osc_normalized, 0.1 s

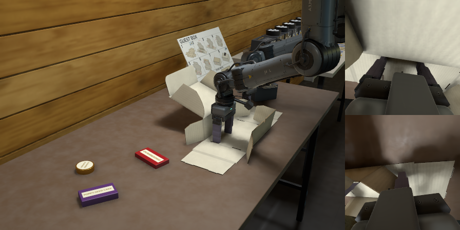R 306 -121 28, -3 21 -98, -3 -98 -20, 0. L 296 120 15, 0 0 -100, -3 -100 0, 83. Base. Camera -185 1243 611, 49 -78 -39, -85 -53 1

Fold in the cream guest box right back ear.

[-0.054, 0.090, 0.001, -0.038, -0.037, -0.006, 0.99, 0.000, 0.000, 0.000, 0.000, 0.000, 0.000, -0.78, 0.000, 0.000, 0.000]
